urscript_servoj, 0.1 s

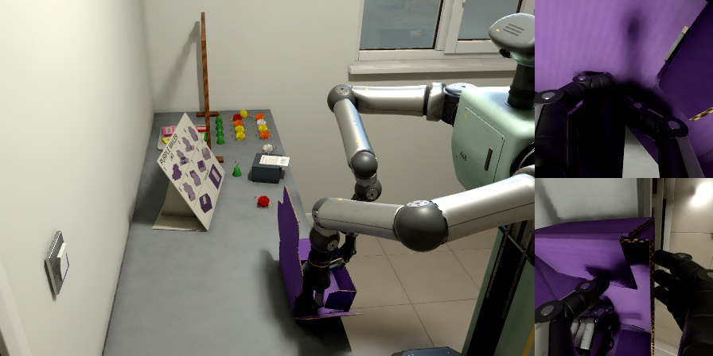R joints 87 29 -111 122 -69 -41 1, 472 -94 66, 45 6 -89, -89 3 -45, 47, tips 0 -25 142, 23 39 147, 0 40 147, -23 41 147. L joints 86 18 -111 85 -63 -7 88, 560 73 20, 11 -2 -99, -36 93 -6, 0, tips 0 -1 141, 23 -22 145, 0 -16 146, -23 -19 146. Torso joints 757. Base. Camera 804 1052 981, -11 -86 -49, -99 12 1
servoj([1.5164, 0.4978, -1.9450, 2.1332, -1.1989, -0.7145, 0.0210]) # right
rq_move(160) # right
set_thumb([0.000, -0.025, 0.142]) # right
set_index([0.023, 0.039, 0.147]) # right
set_middle([0.000, 0.040, 0.147]) # right
set_ring([-0.023, 0.041, 0.147]) # right
servoj([1.5070, 0.3059, -1.9459, 1.4750, -1.1071, -0.1151, 1.5418]) # left
rq_move(255) # left
set_thumb([0.000, -0.001, 0.141]) # left
set_index([0.023, -0.022, 0.145]) # left
set_middle([0.000, -0.016, 0.146]) # left
set_ring([-0.023, -0.019, 0.146]) # left
set_torso([0.757])
set_base([0.000, 0.000, 0.0000])

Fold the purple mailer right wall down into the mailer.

servoj([1.5260, 0.4950, -1.9439, 2.1446, -1.2218, -0.7349, 0.0610]) # right
rq_move(214) # right
set_thumb([0.000, -0.013, 0.140]) # right
set_index([0.023, 0.027, 0.145]) # right
set_middle([0.000, 0.026, 0.145]) # right
set_ring([-0.023, 0.027, 0.145]) # right
servoj([1.4901, 0.2852, -1.9655, 1.4476, -1.1107, -0.1205, 1.5345]) # left
set_thumb([0.000, -0.009, 0.136]) # left
set_index([0.023, -0.020, 0.147]) # left
set_middle([0.000, 0.001, 0.140]) # left
set_torso([0.756])
set_base([0.000, 0.000, 0.0005])
